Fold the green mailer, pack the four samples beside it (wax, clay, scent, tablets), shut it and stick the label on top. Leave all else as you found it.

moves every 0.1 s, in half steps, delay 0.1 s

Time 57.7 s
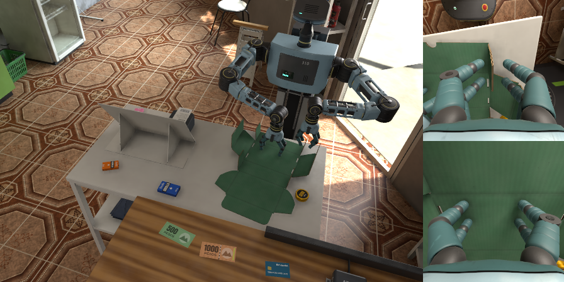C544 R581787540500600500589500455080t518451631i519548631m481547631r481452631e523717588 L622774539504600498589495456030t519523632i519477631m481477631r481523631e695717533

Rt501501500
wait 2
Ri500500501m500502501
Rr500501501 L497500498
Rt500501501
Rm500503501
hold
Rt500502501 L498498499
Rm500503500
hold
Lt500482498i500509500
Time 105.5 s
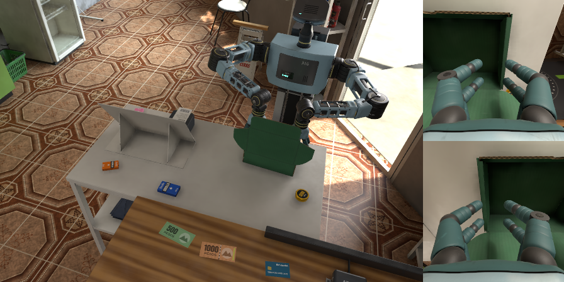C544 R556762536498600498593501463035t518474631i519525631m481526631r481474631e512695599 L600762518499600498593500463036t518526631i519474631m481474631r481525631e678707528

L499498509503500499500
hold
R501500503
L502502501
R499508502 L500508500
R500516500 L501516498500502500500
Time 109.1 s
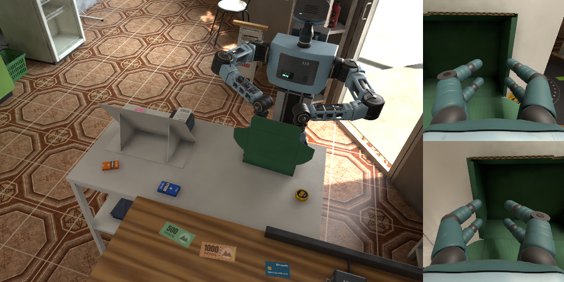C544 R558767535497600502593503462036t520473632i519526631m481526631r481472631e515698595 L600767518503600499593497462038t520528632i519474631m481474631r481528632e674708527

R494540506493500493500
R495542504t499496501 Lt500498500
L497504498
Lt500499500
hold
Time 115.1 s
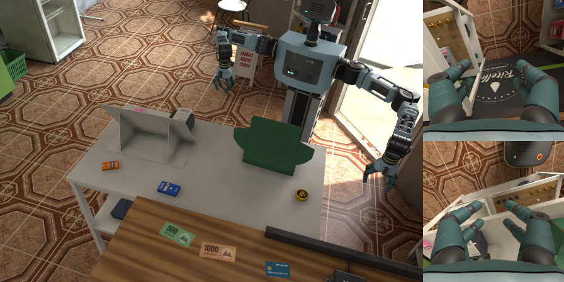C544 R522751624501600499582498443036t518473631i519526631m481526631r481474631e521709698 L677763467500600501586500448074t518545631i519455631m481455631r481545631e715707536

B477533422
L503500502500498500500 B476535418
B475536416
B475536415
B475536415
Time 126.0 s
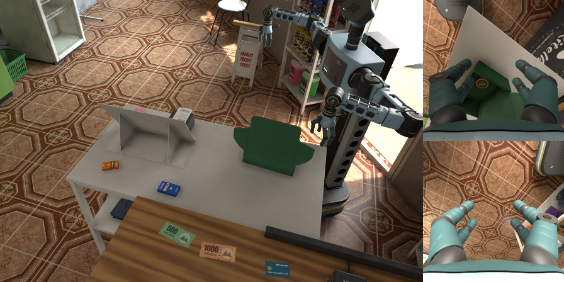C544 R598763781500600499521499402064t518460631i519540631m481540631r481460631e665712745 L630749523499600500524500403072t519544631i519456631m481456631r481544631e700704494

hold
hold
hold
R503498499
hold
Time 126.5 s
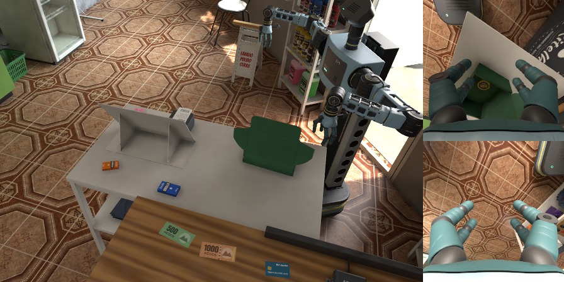C544 R598763781500600500521500402064t518460631i519540631m481540631r481460631e665712745 L631749523500600500522500402072t519544631i519456631m481456631r481544631e702704495

R501498498 L502502497
hold
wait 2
L504500498
hold
hold
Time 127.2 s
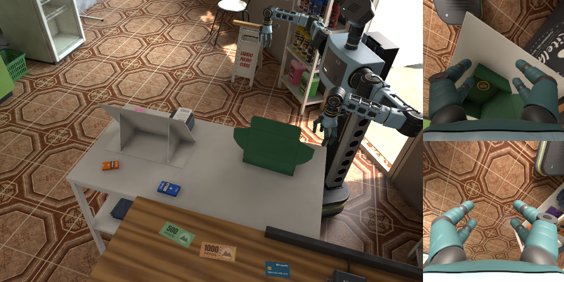C544 R598763781500600500521500402064t518460631i519540631m481540631r481460631e665712745 L631749523500600500522500402072t519544631i519456631m481456631r481544631e702704495

B501499502
B502496507
B505491516
B508486525
B512481534
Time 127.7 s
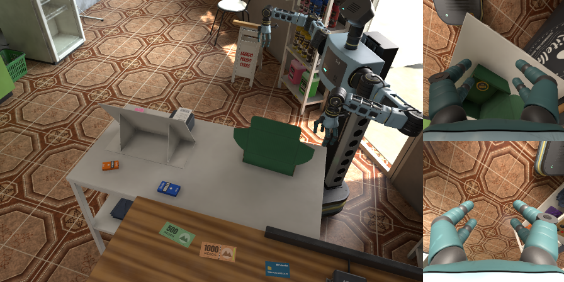C544 R594763780500600500523500403064t518460631i519540631m481540631r481460631e661712745 L633749523500600500524500403072t519544631i519456631m481456631r481544631e704704496

B514476541
B517472549
B519468556
B522465563
L498500499 B524461569
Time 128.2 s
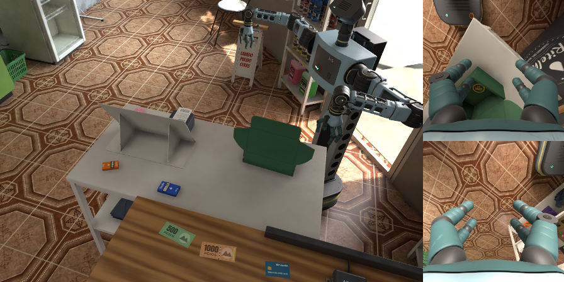C544 R560763774500600500537500407064t518460631i519540631m481540631r481460631e632712750 L638749526500600500538500408072t519544631i519456631m481456631r481544631e712704511

B526459574
B528456578
B529455582
B531453585
B531452587
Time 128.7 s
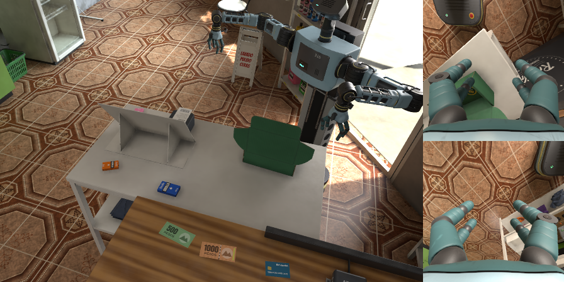C544 R506763752500600499560500420064t518460631i519540631m481540631r481460631e582712748 L646749533500600500561500421072t519544631i519456631m481456631r481544631e722704538

B532451588
B532452588
B532452587
B531453585
B529454583
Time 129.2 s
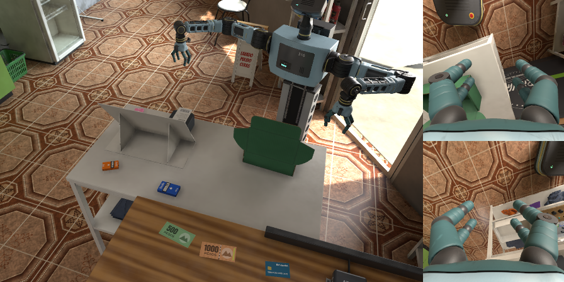C544 R452763709500600499582499443064t518460631i519540631m481540631r481460631e526712727 L653749543500600500583500444072t519544631i519456631m481456631r481544631e724704571

B528456579
B527458575
B525461570
B522464565
B520468558
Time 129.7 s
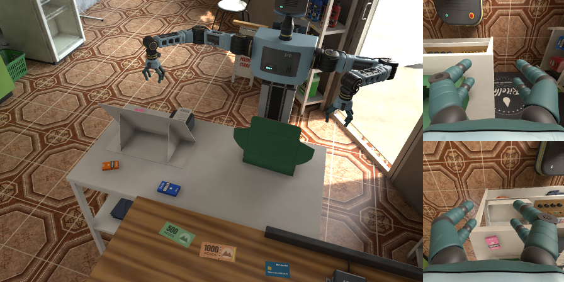C544 R418763657500600500595499468064t518460631i519540631m481540631r481460631e483712696 L656749554500600500595500469072t519544631i519456631m481456631r481544631e717704600

B518472551
B515476543
B512480535
B509484527
B506489519
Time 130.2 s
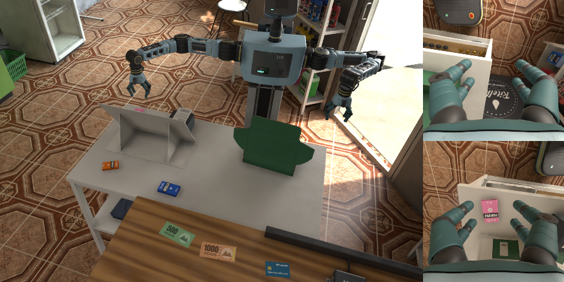C544 R404763621500600500599500484064t518460631i519540631m481540631r481460631e462712671 L657749560500600500599500486072t519544631i519456631m481456631r481544631e709704617

B503494510
hold
hold
R503498502
hold
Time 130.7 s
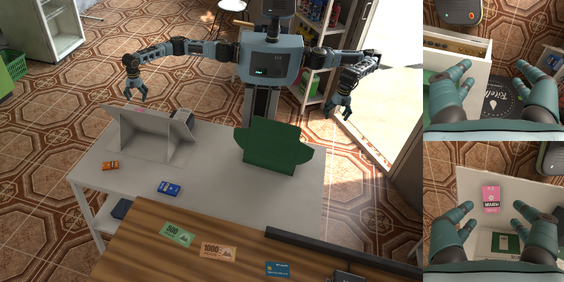C544 R402763614500600500599500488064t518460631i519540631m481540631r481460631e458712665 L657749562500600500599500489072t519544631i519456631m481456631r481544631e707704620

hold
hold
hold
R503500499
R503510488500498500500
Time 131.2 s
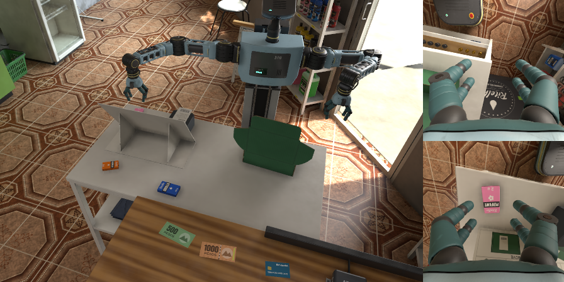C544 R402763614500600500599500488064t518460631i519540631m481540631r481460631e458712665 L657749562500600500599500489072t519544631i519456631m481456631r481544631e707704620

R501524477502496501500
R501542477
R502550487
R502540497
R502522501
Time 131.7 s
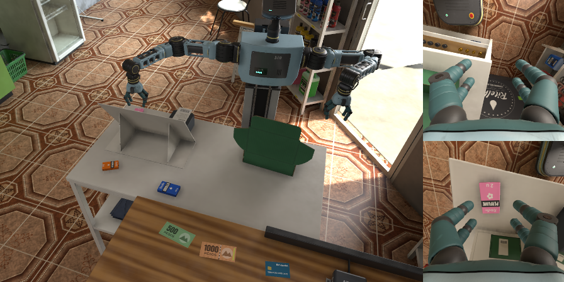C544 R402770610500600501599500490064t518460631i519540631m481540631r481460631e457712663 L657749562500600500599500489072t519544631i519456631m481456631r481544631e707704620

hold
hold
hold
R495524504
R489548505
R488564507
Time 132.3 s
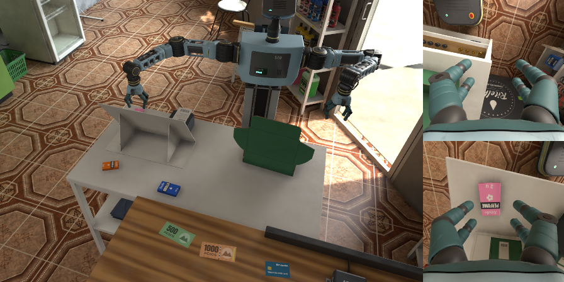C544 R402772610500600500599500490064t518460631i519540631m481540631r481460631e457712663 L657749562500600500599500489072t519544631i519456631m481456631r481544631e707704620

R489562505
R495556504
R499548502
R501532503
hold
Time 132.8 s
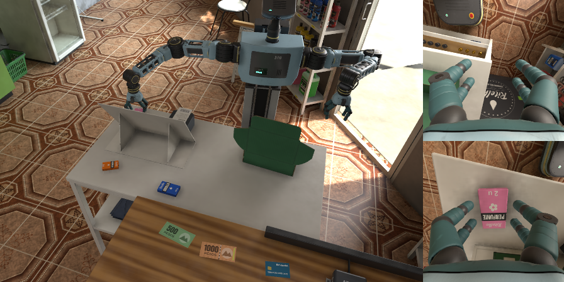C544 R400785611500600501599500490064t518460631i519540631m481540631r481460631e456712659 L657749562500600500599500489072t519544631i519456631m481456631r481544631e707704620

hold
hold
hold
Rt500505500i500495500m500495500r500505500
hold
Rt500505500i500495500m500495500r500505500
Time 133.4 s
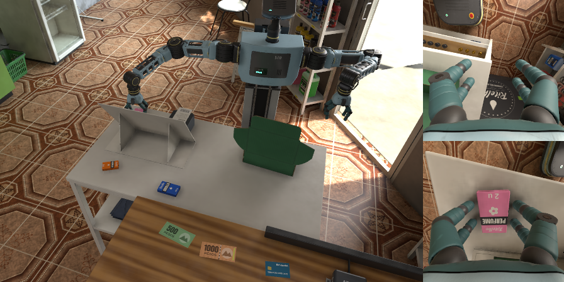C544 R400787611500600500599500490060t518462631i519538631m481538631r481462631e456712659 L657749562500600500599500489072t519544631i519456631m481456631r481544631e707704620

Rt500505500i500495500m500495500r500505500
Rt500505500i500495500m500495500r500505500
Rt500505500i500495500m500495500r500505500
Rt500505500i500495500m500495500r500505500
Rt501500500i500500501m500500501r500501500
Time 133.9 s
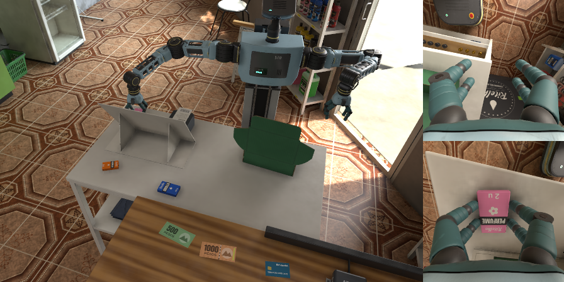C544 R400787611500600500599500490047t518469631i519532631m481532631r481468631e456712659 L657749562500600500599500489072t519544631i519456631m481456631r481544631e707704620

Rt500503499i500495499m500495499r500505499
Rt500506499i500489498m500489498r500510498
Rt500509498i500485497m500485497r500514497
hold
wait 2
R502468501e507508512
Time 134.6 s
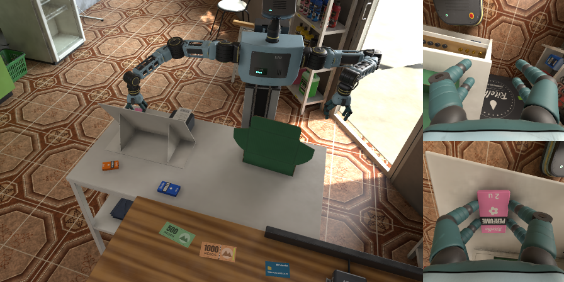C544 R400787611500600500599500490044t519470631i519531631m481530631r481470631e456712659 L657749562500600500599500489072t519544631i519456631m481456631r481544631e707704620

R508438498e508502520
R537412484e514502533
R571404470500502500500e514500536
R604406452500504500500e518504538
R628412442500506500500
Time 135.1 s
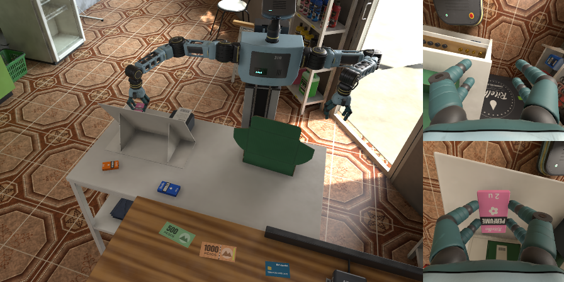C544 R406774608499600500599501489044t519470631i519531631m481530631r481470631e457713663 L657749562500600500599500489072t519544631i519456631m481456631r481544631e707704620

R642420436501508498500
R646426434499508497500
R651444433499508497500
R655466431499506497500e490498479
R661484430499506497500e485498466
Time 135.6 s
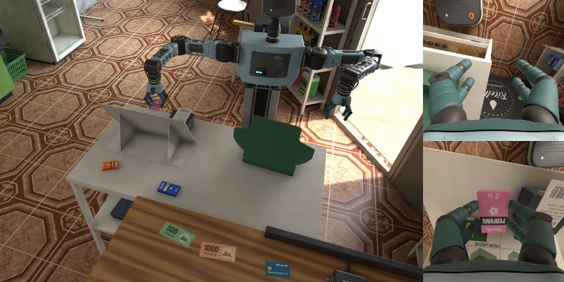C544 R434759595499600500599501484044t519470631i519531631m481530631r481470631e459713667 L657749562500600500599500489072t519544631i519456631m481456631r481544631e707704620

R662494428499506497500e479494452
R662498428499508497500e474484434
R662500428499508497500e473480414
R663500429501508496500
R663500429499508497500
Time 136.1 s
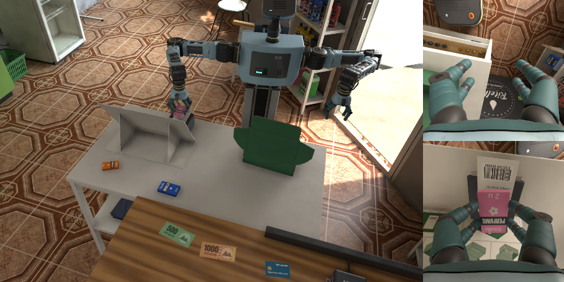C544 R466758580498600500598502479044t519470631i519531631m481530631r481470631e455711657 L657749562500600500599500489072t519544631i519456631m481456631r481544631e707704620

R663500429499508497500
R663500429499508497500
R664500427
R664500427498506496500
R663500429499508497500e553460331
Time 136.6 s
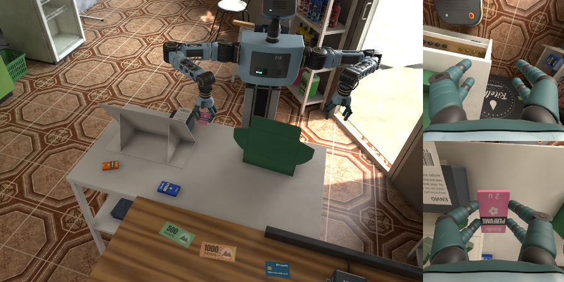C544 R499758565498600501597502474044t519470631i519531631m481530631r481470631e453703629 L657749562500600500599500489072t519544631i519456631m481456631r481544631e707704620

R663500429499508497500
R663500429499508497500
R663500429498508496500
R663504429498508496500
R663506429497508498500e629492380
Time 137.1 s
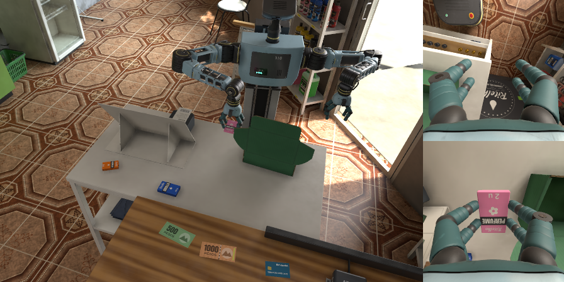C544 R531758550499600501595502469044t519470631i519531631m481530631r481470631e467696596 L658749562500600500599500489072t519544631i519456631m481456631r481544631e707704620

R663508429e638494395
R659512431497506498500
R642532439498506496500
R618554449498506496500
R576584469
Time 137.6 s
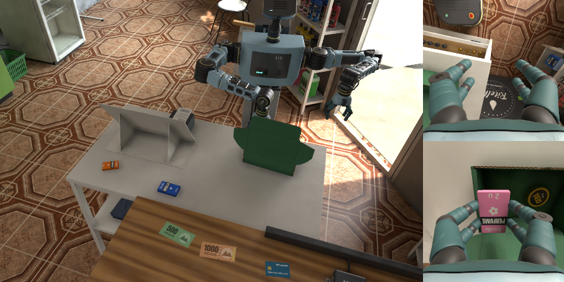C544 R562761536499600501594501465044t519470630i519531631m481530631r481470631e495696575 L658749562500600500599500489072t519544631i519456631m481456631r481544631e707704620

R539606485e551550481
R514608497
R502596501
R499574504498500499500
R498556503
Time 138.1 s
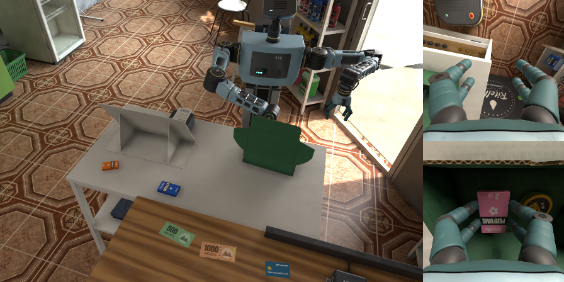C544 R570781533500600501593500464044t519470630i519531631m481530631r481470631e506706570 L658749562500600500599500489072t519544631i519456631m481456631r481544631e707704620

R499532504
hold
R499504502
hold
hold
hold
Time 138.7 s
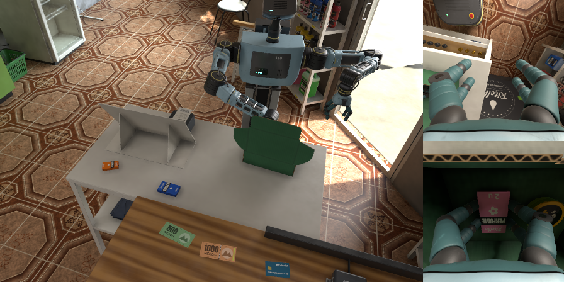C544 R570786533500600500593500464044t519470630i519531631m481530631r481470631e507710570 L658749562500600500599500489072t519544631i519456631m481456631r481544631e707704620

hold
hold
R496500502
hold
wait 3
Rt500506499i501490498m501490498r501509498 Lt500495500i500504500m500505500r500496500
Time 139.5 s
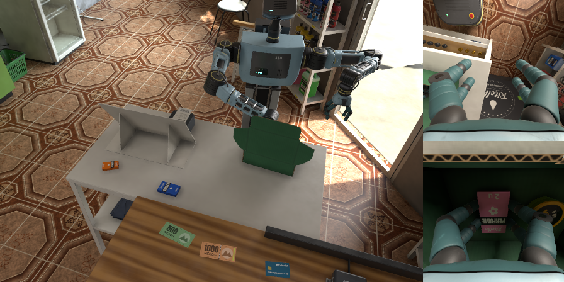C544 R570786533500600500593500464044t519470630i519531631m481530631r481470631e507710570 L658749562500600500599500489072t519544631i519456631m481456631r481544631e707704620

Rt500502500i500497500m500497500r500503500
Rt500499500i500501500m500501500r500499500 Lt500495500i500504500r500496500
Rt500497500i500503500m500503500r500497500 Lt500499500i500501500m500501500r500499500
Rt500495500i500505500m500505500r500495500 Lt500496500i500506500m500506500r500494500
Rt500491500i500509500m500510500r500491500 Lt500499500i500503500m500502500r500497500
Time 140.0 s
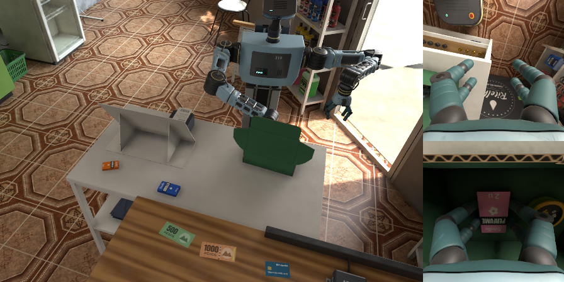C544 R570786533500600500593500464049t519468631i519533631m481532631r481467631e507710570 L658749562500600500599500489063t519539631i519459631m481460631r481541631e707704620

Ri500507500m500511500r500493500 Lt500496500i500505500m500505500r500495500
Rt500496500m500510500 Lt500501500i500500499m500499500r500500499
Li500499500r500501500
Rm500503500
Rm500498500 Li500499500r500501500
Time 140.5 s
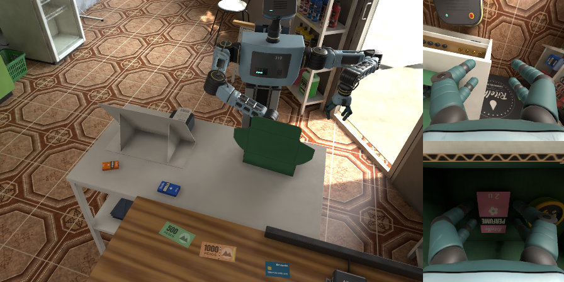C544 R570786533500600500593500464064t519460631i519540631m481544631r481460631e507710570 L658749562500600500599500489059t519538631i519462631m481463631r481538631e707704620

R498498503m500497500
R498492503
R498460503m500498500
R499422502
R499386502m500499500e492444502
R492374504500502500500e484438506
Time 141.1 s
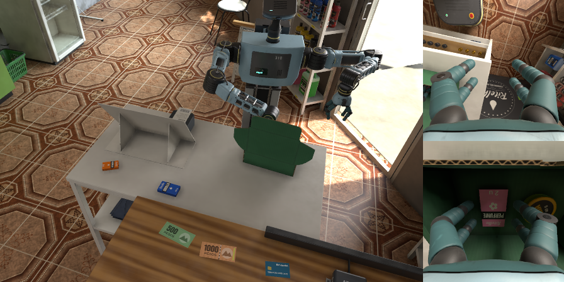C544 R570779533500600500593500464064t519460631i519540631m481541631r481460631e506707571 L658749562500600500599500489060t519538631i519462631m481462631r481538631e707704620

R466384518500514500500e457438517
R431404535500528500500
R394428554500542500500
R369444566502552501500 L493496500500504500500
R356456574502558501500 L475490488500526500500
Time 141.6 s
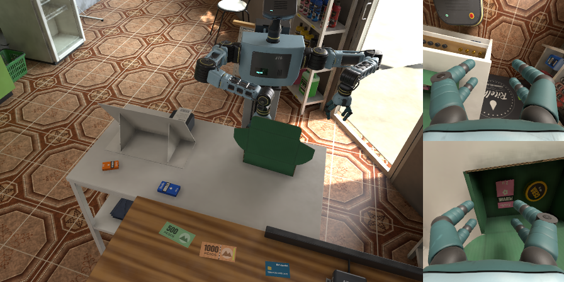C544 R559759538500600499587499450064t519460631i519540631m481541631r481460631e495696575 L658749562500600500599500489060t519538631i519462631m481462631r481538631e707704620

R353460575502560501500e375482597 L455484470500550500500
R352462577503560499500e382488611 L440478457498570499500
R352462577503560499500e390496624 L431476451498580499500
R352462577504560501500e402506632 L429474452498582499500
R352462577503560502500 L431476456500578500500
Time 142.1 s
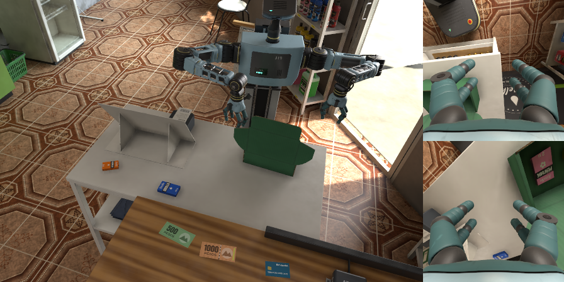C544 R529750552501600499559499419064t519460631i519540631m481541631r481460631e469693595 L648746555500600500588500452060t519538631i519462631m481462631r481538631e705704607

R354462578503560502500 L451482469500556500500
R362464573502558501500
R400474556502542501500
hold
R481494514
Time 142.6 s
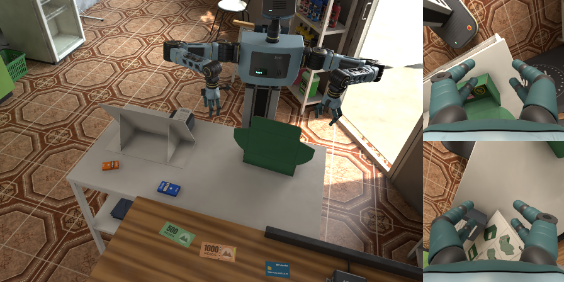C544 R503744566501600499526499403064t519460631i519540631m481541631r481460631e454698623 L640743550500600501569500428060t519538631i519462631m481462631r481538631e700704595

hold
R500500500502502501500
R499500502
hold
hold
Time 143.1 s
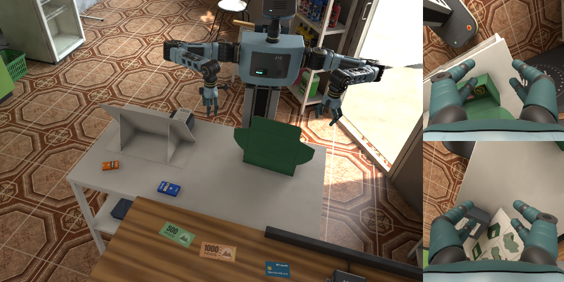C544 R502743566500600500523500403064t519460631i519540631m481541631r481460631e454699625 L641743549500600500569500428060t519538631i519462631m481462631r481538631e700704595

L498498503
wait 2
L501498503
hold
R501498503
hold
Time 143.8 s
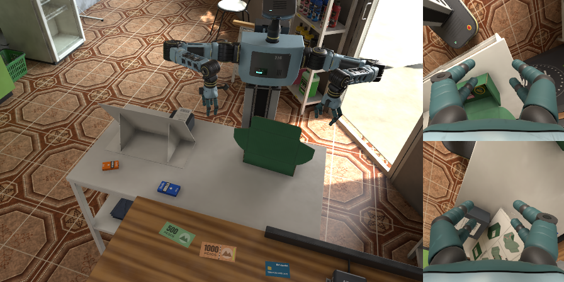C544 R501743566500600500523500403064t519460631i519540631m481541631r481460631e454699625 L640743550500600500569500428060t519538631i519462631m481462631r481538631e700704594

B499499500
B498496502
B496492503
B493488505
B491484507
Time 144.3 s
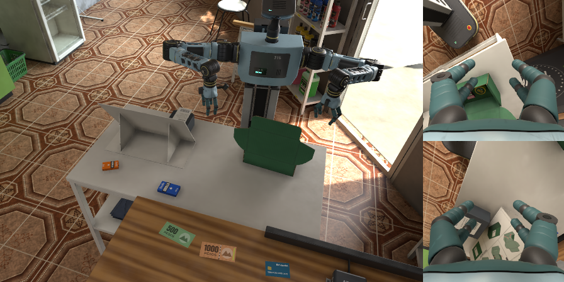C544 R500743567500600500524500403064t519460631i519540631m481541631r481460631e452699625 L640743551500600501570501428060t519538631i519462631m481462631r481538631e699704596

B488479509
B486475511
B484471512
B482467514
B480462516
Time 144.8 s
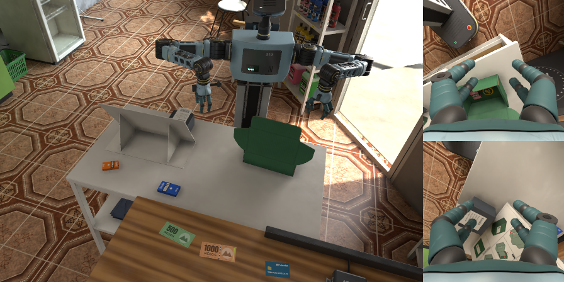C544 R492743572500600500527500404064t519460631i519540631m481541631r481460631e443699629 L632743561500600500572500431060t519538631i519462631m481462631r481538631e690704607

B478459518
B476456519
B474453520
B473449521
B472446523
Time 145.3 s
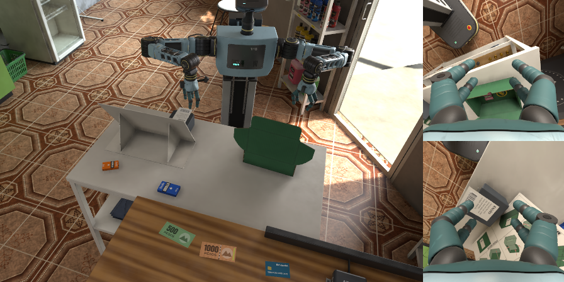C544 R476743581500600500534500406064t519460631i519540631m481541631r481460631e424699633 L616743579500600500577500436060t519538631i519462631m481462631r481538631e673704628

B470443524
B468441525
B467438526
B467436527
B466435528
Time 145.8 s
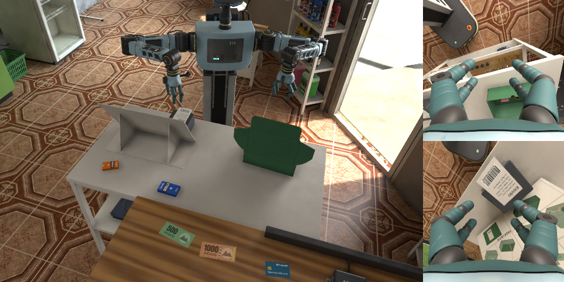C544 R454743590500600500542500409064t519460631i519540631m481541631r481460631e398699638 L594743601500600500582500443060t519538631i519462631m481462631r481538631e646704654

B465433528
B464432529
B463430529
B463430530
B463429530
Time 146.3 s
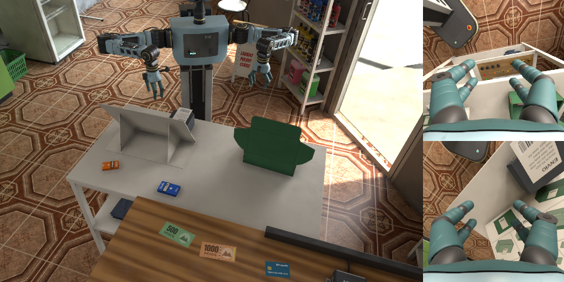C544 R428743599500600500551500414064t519460631i519540631m481541631r481460631e368699641 L565743624500600500588500452060t519538631i519462631m481462631r481538631e613704682

B463429530
B462429530
B463430530
B463430530
B464431529
